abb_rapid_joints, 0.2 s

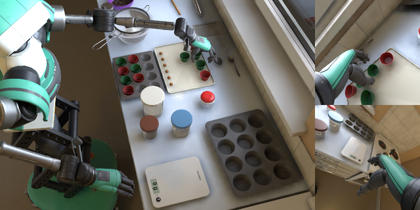R joints 27 146 -54 136 -44 13 163, 298 -435 193, 0 0 -100, 100 0 0, 96, tips 15 -12 123, 21 106 124, 4 106 125, -13 107 122, -28 104 102. L joints 69 17 -54 38 46 -53 15, 715 209 58, -1 0 -100, -100 4 1, 58, tips 15 -11 125, 24 -84 126, 6 -83 125, -10 -40 66, -22 -39 59. Torso joints 351. Base. Camera 421 -931 1338, 4 58 -82, 99 -10 -2
T_ROB_R: MoveAbsJ [27.3,146.3,-54.1,136.3,-44.2,12.8,163.0], vmax, fine, tool0;
T_ROB_R: g_MoveTo 96.0;
T_ROB_R: Set_thumb [14.9,-12.0,123.1];
T_ROB_R: Set_index [21.1,105.7,124.2];
T_ROB_R: Set_middle [4.0,106.3,125.3];
T_ROB_R: Set_ring [-12.5,106.7,121.6];
T_ROB_R: Set_little [-28.2,104.4,102.2];
T_ROB_L: MoveAbsJ [68.6,17.4,-54.0,38.4,45.7,-53.2,14.9], vmax, fine, tool0;
T_ROB_L: g_MoveTo 57.9;
T_ROB_L: Set_thumb [14.6,-10.7,124.9];
T_ROB_L: Set_index [24.1,-83.6,125.6];
T_ROB_L: Set_middle [6.2,-83.5,125.1];
T_ROB_L: Set_ring [-10.0,-40.1,66.0];
T_ROB_L: Set_little [-21.6,-39.3,59.1];
Set_torso [351.5];
Set_base [0.0,0.0,0.0];

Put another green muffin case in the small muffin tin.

T_ROB_R: MoveAbsJ [27.2,146.4,-54.1,136.4,-44.2,12.8,163.1], vmax, fine, tool0;
T_ROB_L: MoveAbsJ [67.9,17.7,-54.0,38.5,45.6,-52.6,14.7], vmax, fine, tool0;
T_ROB_L: g_MoveTo 58.0;
T_ROB_L: Set_thumb [14.6,-10.5,124.8];
T_ROB_L: Set_index [24.1,-83.8,125.6];
T_ROB_L: Set_middle [6.2,-83.6,125.1];
T_ROB_L: Set_ring [-10.0,-40.1,65.7];
T_ROB_L: Set_little [-20.9,-39.3,58.6];
Set_base [0.0,-0.2,0.0];
